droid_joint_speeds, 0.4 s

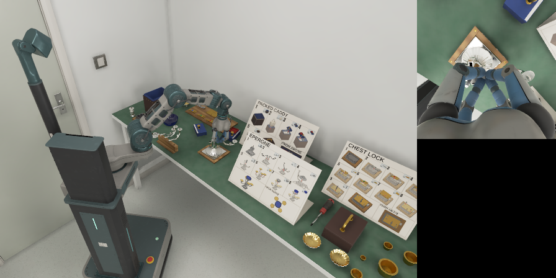R joints 65 -6 42 76 -2 66 70, 378 -537 904, -1 5 -100, -60 -80 -4, 6, tips 0 -16 156, 10 0 155, 0 9 155, -16 0 157. Torso joints 581. Base. Camera -1013 -677 2001, 78 12 -62, 15 -99 0

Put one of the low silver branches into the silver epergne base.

[0.00, 0.00, 0.00, 0.00, 0.00, 0.00, 0.00, 0.88, 0.003, -0.079, 0.040, 0.085, 0.010, 0.046, 0.008, 0.081, 0.039, -0.110, 0.009, 0.073, 0.000, 0.000, 0.000, 0.000]
